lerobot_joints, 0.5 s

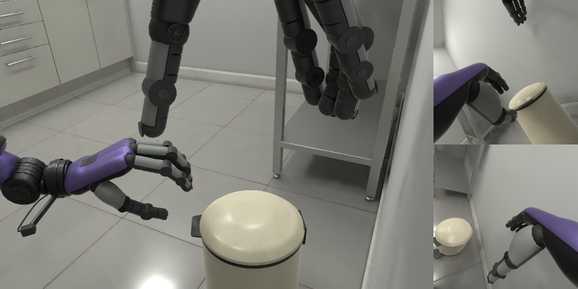R joints 5 -14 -33 128 -30 -100 16, 558 -40 781, 0 0 -100, 100 0 0, 168, tips 26 -18 216, 37 182 218, 7 183 219, -22 184 213, -49 181 180. L joints -25 8 -6 81 -5 38 8, 496 300 419, 77 -15 -62, -61 12 -78, 80, tips 27 -30 218, 36 -136 219, 7 -138 219, -22 -140 213, -48 -144 191. Torso joints 420. Camera 434 -385 932, 23 84 -48, 96 -29 -5
{"right_j1.pos": 5.1, "right_j2.pos": -14.5, "right_j3.pos": -33.5, "right_j4.pos": 127.8, "right_j5.pos": -30.0, "right_j6.pos": -100.2, "right_j7.pos": 15.9, "right_grip.pos": 100, "right_thumb_x.pos": 26.1, "right_thumb_y.pos": -18.5, "right_thumb_z.pos": 216.2, "right_index_x.pos": 36.9, "right_index_y.pos": 182.3, "right_index_z.pos": 218.3, "right_middle_x.pos": 6.9, "right_middle_y.pos": 183.1, "right_middle_z.pos": 219.3, "right_ring_x.pos": -21.9, "right_ring_y.pos": 183.8, "right_ring_z.pos": 212.8, "right_little_x.pos": -49.1, "right_little_y.pos": 180.7, "right_little_z.pos": 180.0, "left_j1.pos": -24.6, "left_j2.pos": 7.8, "left_j3.pos": -5.6, "left_j4.pos": 80.8, "left_j5.pos": -4.6, "left_j6.pos": 37.6, "left_j7.pos": 7.5, "left_grip.pos": 48, "left_thumb_x.pos": 26.6, "left_thumb_y.pos": -30.5, "left_thumb_z.pos": 217.6, "left_index_x.pos": 36.5, "left_index_y.pos": -135.7, "left_index_z.pos": 219.3, "left_middle_x.pos": 7.3, "left_middle_y.pos": -137.8, "left_middle_z.pos": 219.2, "left_ring_x.pos": -21.7, "left_ring_y.pos": -140.1, "left_ring_z.pos": 212.7, "left_little_x.pos": -48.3, "left_little_y.pos": -143.8, "left_little_z.pos": 190.9, "t1.pos": 419.8}

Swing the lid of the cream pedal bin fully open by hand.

{"right_j1.pos": 5.0, "right_j2.pos": -14.5, "right_j3.pos": -33.5, "right_j4.pos": 127.8, "right_j5.pos": -30.0, "right_j6.pos": -100.2, "right_j7.pos": 16.0, "right_grip.pos": 100, "right_thumb_x.pos": 26.1, "right_thumb_y.pos": -18.5, "right_thumb_z.pos": 216.2, "right_index_x.pos": 36.9, "right_index_y.pos": 182.3, "right_index_z.pos": 218.3, "right_middle_x.pos": 6.9, "right_middle_y.pos": 183.1, "right_middle_z.pos": 219.3, "right_ring_x.pos": -22.0, "right_ring_y.pos": 183.8, "right_ring_z.pos": 212.8, "right_little_x.pos": -49.1, "right_little_y.pos": 180.7, "right_little_z.pos": 180.1, "left_j1.pos": -19.5, "left_j2.pos": 6.1, "left_j3.pos": -7.3, "left_j4.pos": 68.3, "left_j5.pos": -5.3, "left_j6.pos": 48.3, "left_j7.pos": 6.2, "left_grip.pos": 52, "left_thumb_x.pos": 26.6, "left_thumb_y.pos": -25.1, "left_thumb_z.pos": 218.1, "left_index_x.pos": 36.5, "left_index_y.pos": -139.5, "left_index_z.pos": 219.8, "left_middle_x.pos": 7.2, "left_middle_y.pos": -138.8, "left_middle_z.pos": 219.7, "left_ring_x.pos": -21.8, "left_ring_y.pos": -140.6, "left_ring_z.pos": 212.6, "left_little_x.pos": -48.4, "left_little_y.pos": -144.4, "left_little_z.pos": 190.9, "t1.pos": 419.9}
